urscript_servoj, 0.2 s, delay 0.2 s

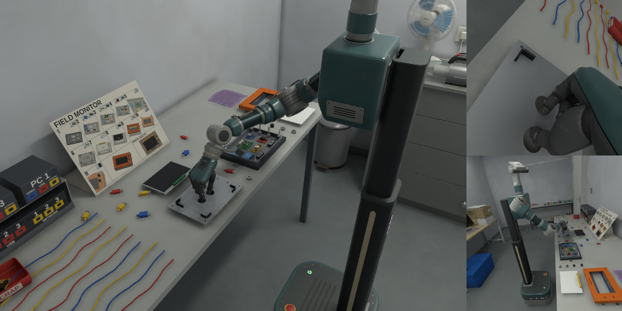R joints 43 4 -74 73 60 -49 -29, 440 227 824, 0 5 -100, 7 100 5, 7, tips 15 30 124, 15 60 126, 7 44 66, -10 40 58, -21 40 53. Torso joints 803. Base. Camera -196 1072 1715, 43 -70 -57, -86 -51 -2
servoj([0.7429, 0.0623, -1.2909, 1.2711, 1.0424, -0.8594, -0.5090])
rq_move(236)
set_thumb([0.015, 0.030, 0.124])
set_index([0.015, 0.060, 0.126])
set_middle([0.007, 0.044, 0.066])
set_ring([-0.010, 0.040, 0.058])
set_little([-0.021, 0.040, 0.053])
set_torso([0.803])
set_base([0.000, 0.000, 0.0000])

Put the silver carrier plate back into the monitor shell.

servoj([0.7628, 0.0770, -1.2809, 1.3303, 1.0329, -0.8991, -0.4636])
rq_move(255)
set_thumb([0.016, 0.039, 0.122])
set_index([0.017, 0.050, 0.123])
set_middle([0.007, 0.045, 0.063])
set_ring([-0.010, 0.042, 0.056])
set_little([-0.021, 0.041, 0.051])
set_base([0.000, 0.000, 0.0003])
